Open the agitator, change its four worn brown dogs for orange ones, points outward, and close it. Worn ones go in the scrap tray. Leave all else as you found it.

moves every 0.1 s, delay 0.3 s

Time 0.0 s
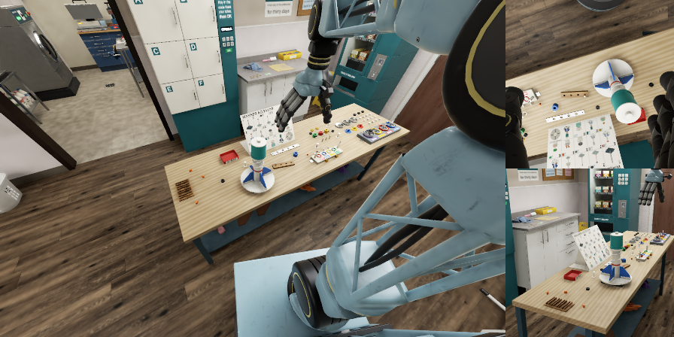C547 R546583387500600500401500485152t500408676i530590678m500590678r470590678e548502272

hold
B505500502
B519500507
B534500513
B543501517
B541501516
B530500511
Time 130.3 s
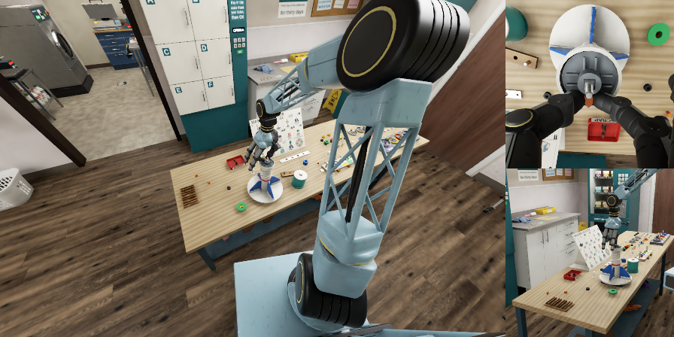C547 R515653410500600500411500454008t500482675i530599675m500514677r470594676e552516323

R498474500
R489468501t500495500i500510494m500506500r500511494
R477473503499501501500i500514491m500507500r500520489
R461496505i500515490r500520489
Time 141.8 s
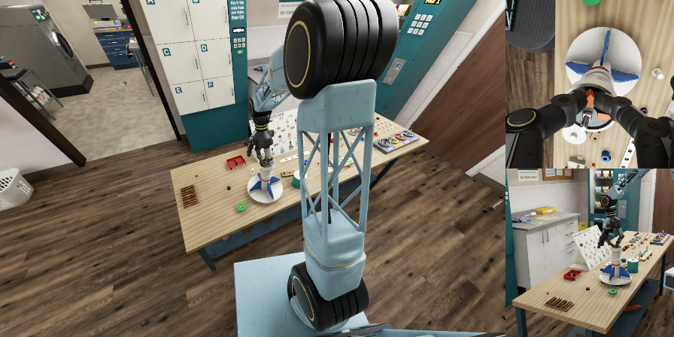C547 R513652403508599485451517585005t500485675i530601674m500514677r470600675e529516322

R500501500502502501500
R501502498505499503500
R502502496508496504500
R503502496510493505500
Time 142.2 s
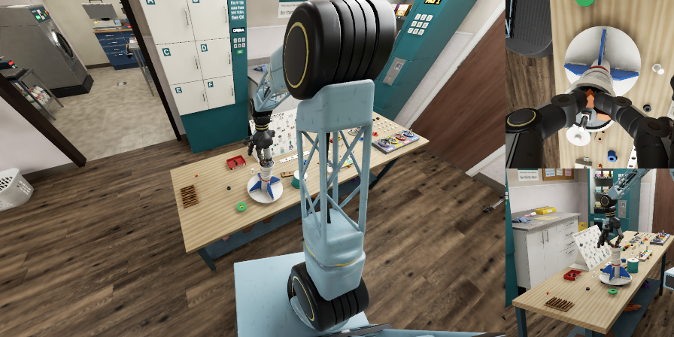C547 R513652404507599485457516589005t500485675i530601674m500514677r470600675e529516322

R503501496510493505500
R502501497507496503500
hold
hold
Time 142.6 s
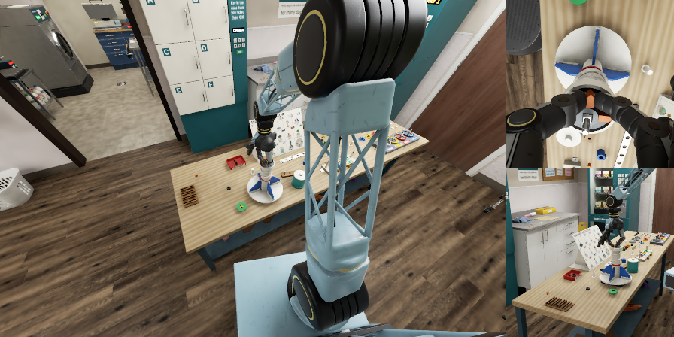C547 R513653403501600497450503587005t500485675i530601674m500514677r470600675e532513317

hold
Rt500504498m500492497
R500500501t500501499m500497499
R500500501500499501500t500499500m500501500
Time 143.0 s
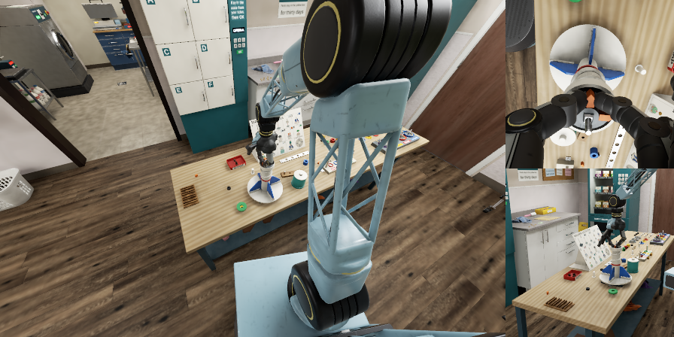C547 R513653402500600502449498586005t500486675i530601674m500514677r470600675e533512313

R500500500
Rt500499500m500501500
Rt500499500m500501500
Rt500497500m500502500
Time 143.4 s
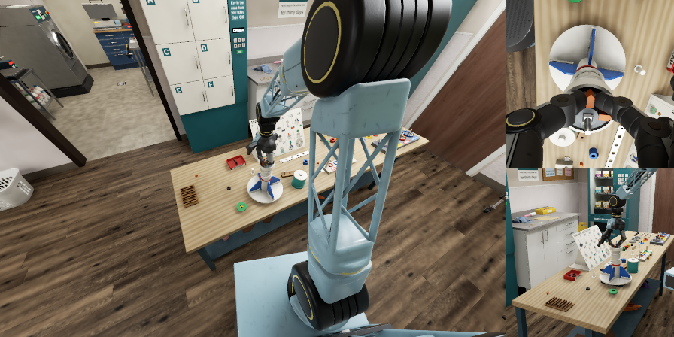C547 R513653403499600502448498585007t500485675i530601674m500515677r470600675e534512313

R500498500t500497500
R500487500t500497500
R499475500
R492468502499499500500t500494500i500509495m500504500r500509494
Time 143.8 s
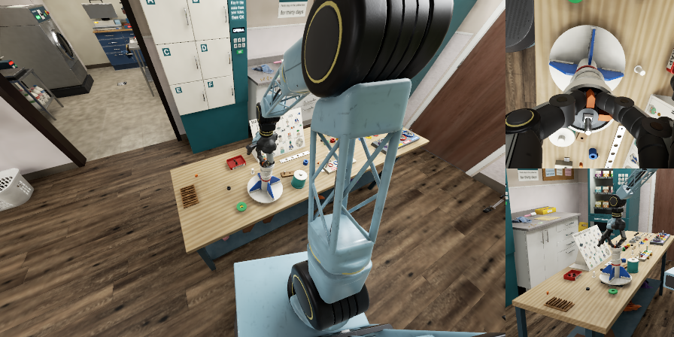C547 R513653403499600502448498585010t500483675i530601674m500517678r470600675e534511313

R482471505499498499500i500514491r500514491
R466491512499496499500t500495501i500517488m500504501r500519487
R452514515500493500500r500516489
R445528517500492500500i500509493r500511491
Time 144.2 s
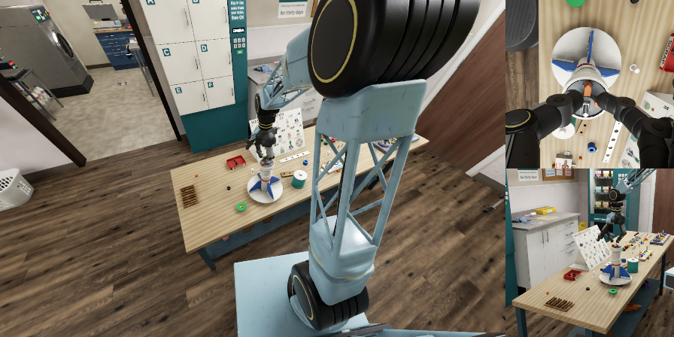C547 R511643403499600501447498585017t500479675i530606672m500519677r470604672e534510309

R445530516500492500500t500499500m500501500r500506495e470520532
R446529516500493500500i500505496
R446530516501493500500i500505496r500502498
R447530516501493501500i500505496
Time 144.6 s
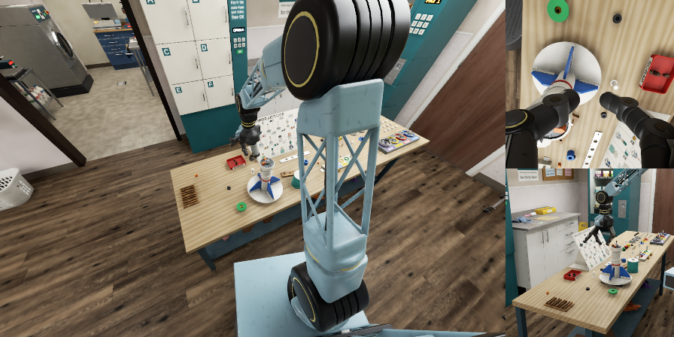C547 R491648409500600500439499579023t500476676i530617664m500522678r470622660e528514317

R447530516501492501500
R446530516500492501500
R446530516500493501500
R446529516501493501500
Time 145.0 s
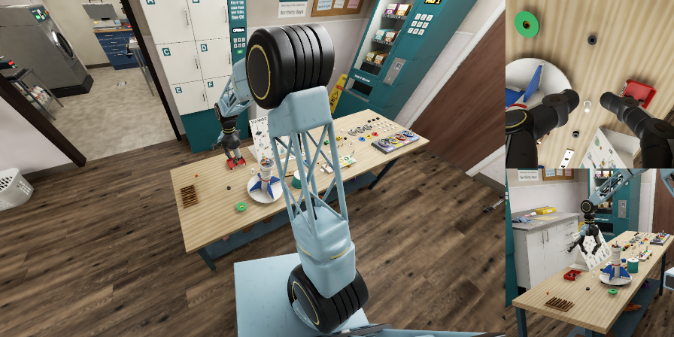C547 R469660416500600500431500573024t500475676i530623659m500523678r470624657e515524330

R447529516501492500500
R446530516501492500500
R446530516501493501500
R447529516501493501500
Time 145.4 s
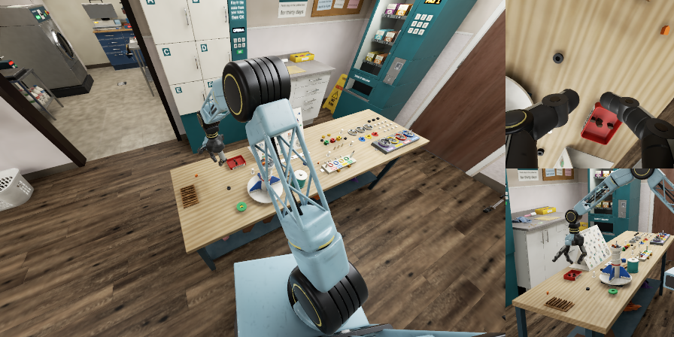C547 R446673423500600500424500565024t500475676i530624657m500523678r470624657e502537342

R447529516501492501500
R447529516501492501500
R451528515501493501500
R464523511501495501500
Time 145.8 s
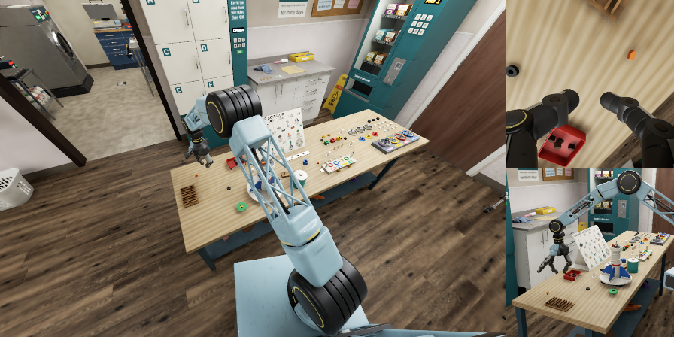C547 R423685429500600499417501556024t500475676i530624657m500523678r470624657e488555351

R478517507501497501500
R490509504
R496504502
R499501501
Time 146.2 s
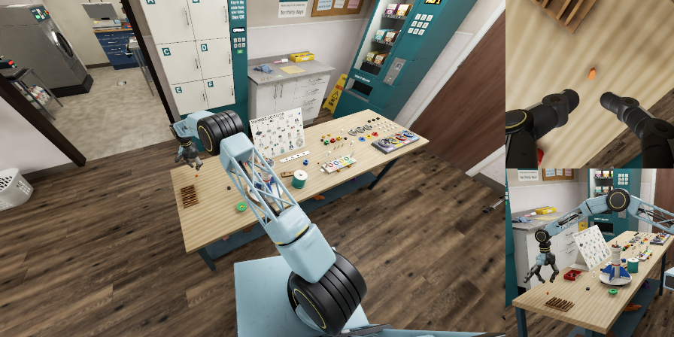C547 R405696434500600499413500549024t500475676i530624657m500523678r470624657e477576357

hold
hold
hold
hold
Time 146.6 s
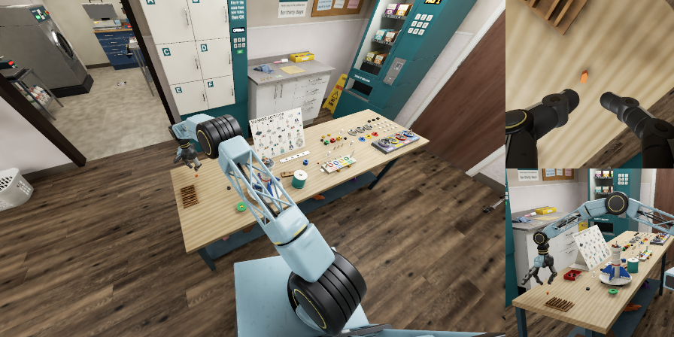C547 R403698435499600500412500548024t500475676i530624657m500523678r470624657e475580358

hold
R501497499500504500500
R501494497500510500500
R502496495500517500500
R503501494500521500500
R502507496500516500500
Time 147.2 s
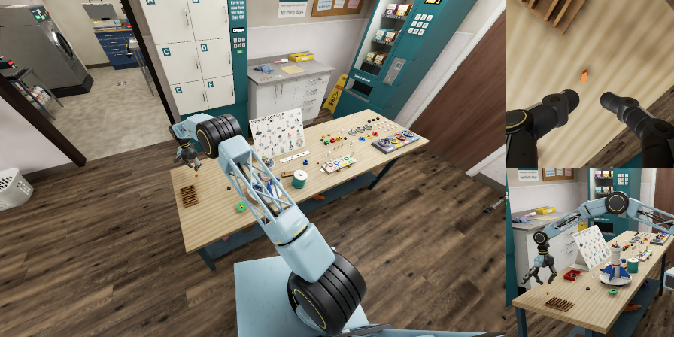C547 R403697435499600500414499552024t500475676i530624657m500523678r470624657e475579357

R501509497500508500500
R501507499
R501504500
hold
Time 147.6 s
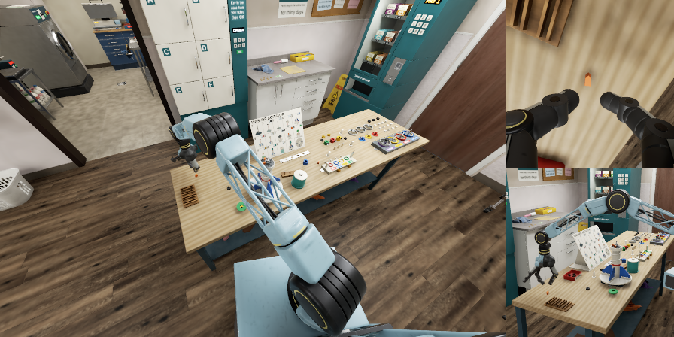C547 R404698433499600500429499570024t500475676i530624657m500523678r470624657e473577355

hold
hold
R500508500
R500517500500501500500
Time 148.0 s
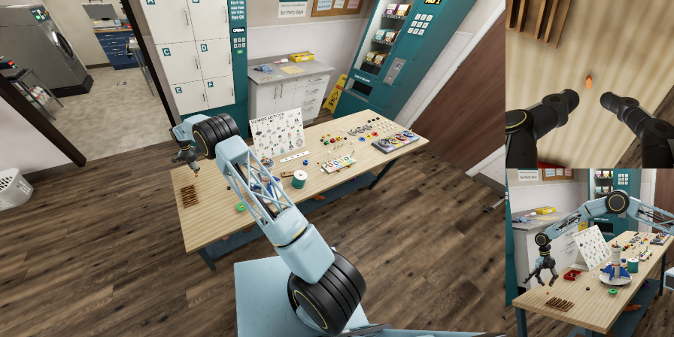C547 R404700433499600500430499572024t500475676i530624657m500523678r470624657e473578355

R500523500
R500523500
R501521500
R501519500
R500510500
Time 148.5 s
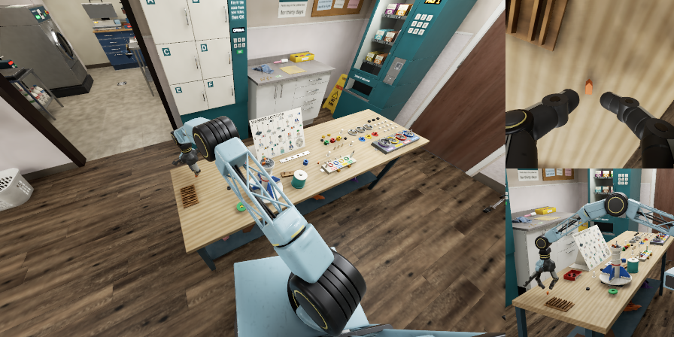C547 R404705433500600500431500572024t500475676i530624657m500523678r470624657e472581356

hold
hold
hold
R500500500t500501500m500498500
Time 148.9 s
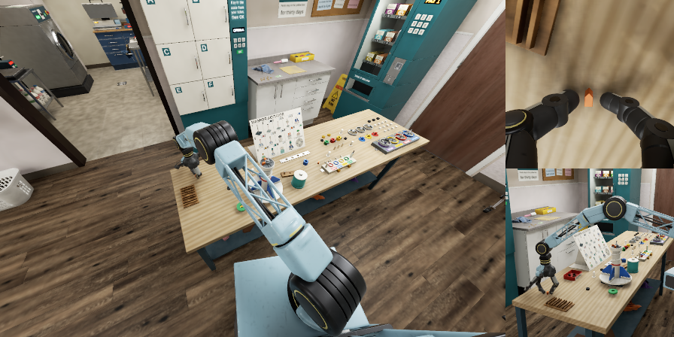C547 R404713433500600500431500572024t500475676i530624657m500523678r470624657e471586358

Rt500504500m500495500
hold
Rt500504500m500495500
Rt500504500m500495500
Rt500504500m500495500
Rt500504500m500495500
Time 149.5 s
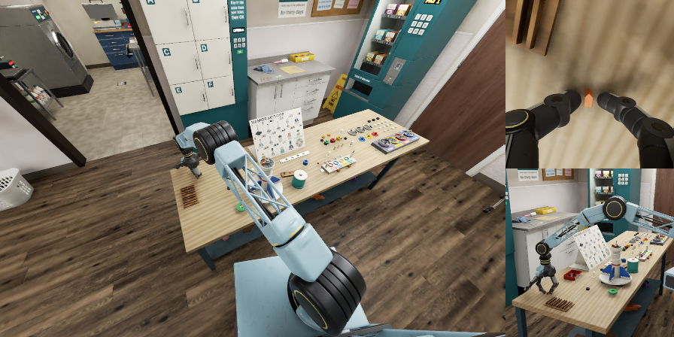C547 R404713433499600500431500572018t500477676i530624657m500519678r470624657e471586358

Rt500504500m500495500
Rt500504500m500495500
Rt500501499m500497498
Rt500503498i500497503m500492496r500496504
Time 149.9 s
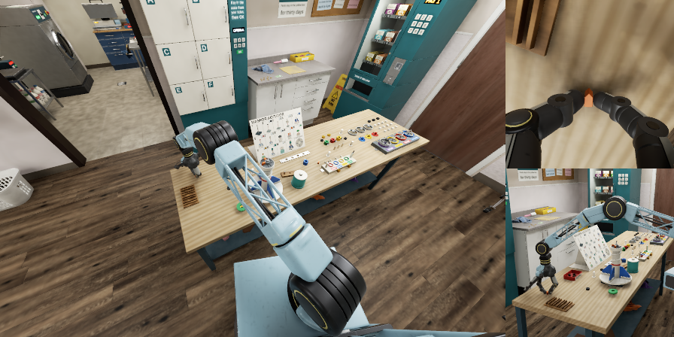C547 R404713433499600500431499572008t500482676i530624657m500513678r470624657e471586358

Rt500506497i500493506m500488494r500493506
R501498500i500493506r500493506
R500487500i500492506r500492506
R501474499i500492506m500490496r500492506
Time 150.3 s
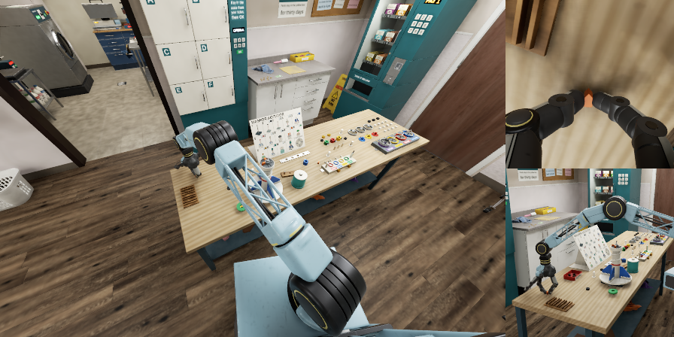C547 R404713433499600500431499572006t500482675i530623658m500512678r470623658e471586358

R503463498i500492506r500492506
R509459498500499500500i500492505r500492505
R523460494500493500500i500492505r500492505
R538463490500487500500i500493504r500492505
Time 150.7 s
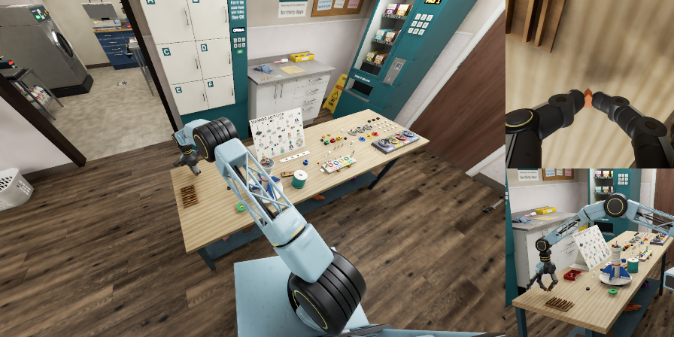C547 R404706432499600500431499572005t500483675i530614666m500511677r470613666e472582357

R549466487500484500500i500493504r500492505
R552469486499483500500
R553470485499483499500i500495503
R554469485499483499500
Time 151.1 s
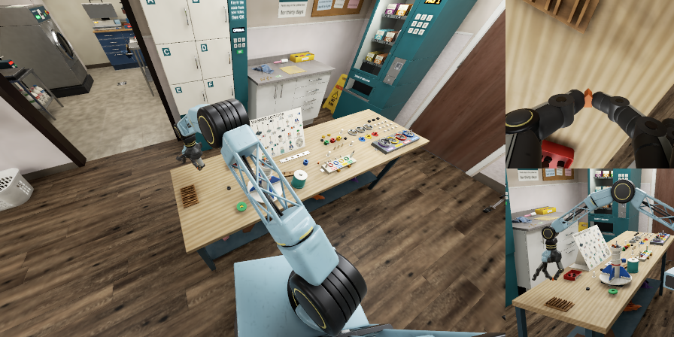C547 R416690430499600501422498563005t500483675i530605672m500511677r470604672e480565353

R554469484499482499500e538461483
R553469485499482499500
R553469485499483499500
R554469485499483500500
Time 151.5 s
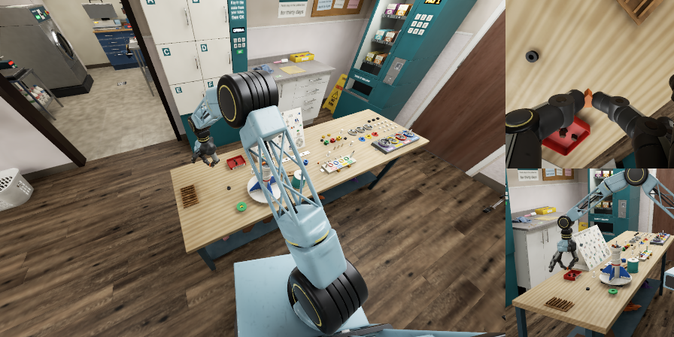C547 R438677423499600501409498541005t500483675i530599675m500511677r470599675e497545348

R554470485499483500500
R553470485499483499500
R553469486499483499500
R553469486499483499500
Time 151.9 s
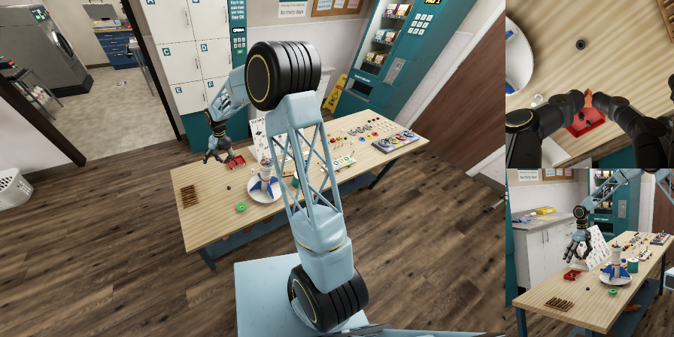C547 R458665418498600501402498519005t500483675i530599675m500511677r470599675e514530339

R554469486499483499500
R553470485499482500500
R554472485499482500500
R556476485499482499500
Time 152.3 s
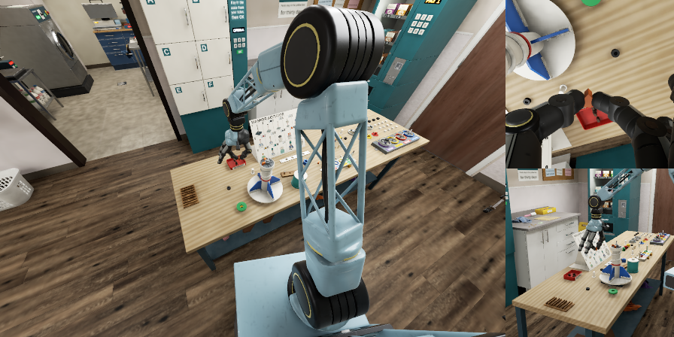C547 R483651411499600501400499491005t500483675i530599675m500511677r470599675e530519328

R557485485499482499500
R554494485499483500500
R539504490499488500500
R521511495499493499500
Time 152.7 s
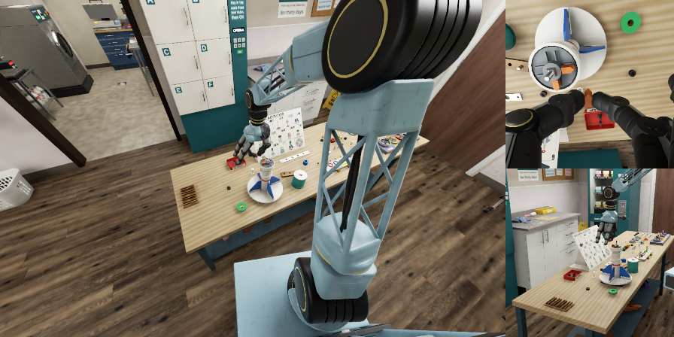C547 R507640404499600501406499465005t500483675i530599675m500511677r470599675e542511313

R507511499
R503506500500499499500
hold
hold
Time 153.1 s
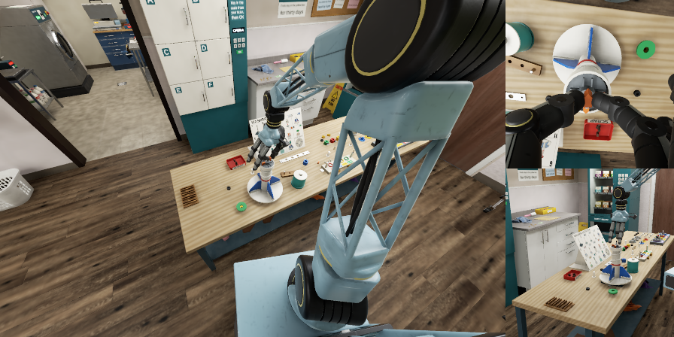C547 R521642400499600499413499450005t500483675i530599675m500511677r470599675e547509307

R500500500
hold
hold
hold
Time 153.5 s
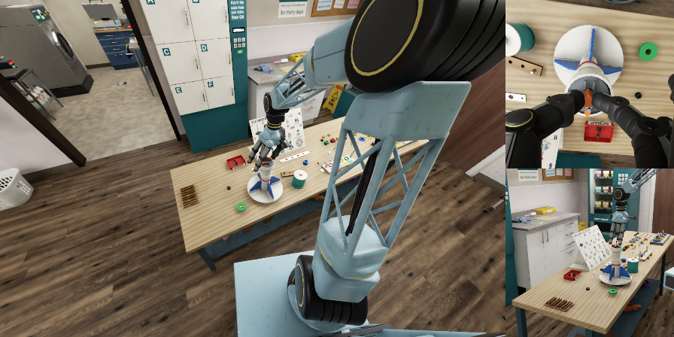C547 R521643401499600500413499450005t500483675i530599675m500511677r470599675e547509308

R499508498503502495500
R497515496505504490500
R495517496506503489500
R497515498506501490500
R500512499504500493500
R499508499502500496500
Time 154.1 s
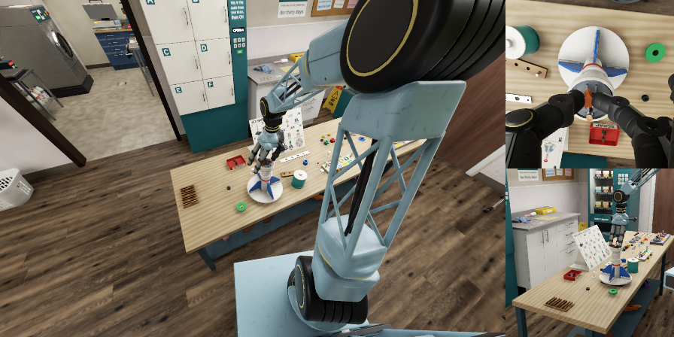C547 R521646400506600503412507453005t500483675i530599675m500511677r470599675e545509308

R499504500501500498500
R499502500
R499501499500502500500
R498500499500504500500
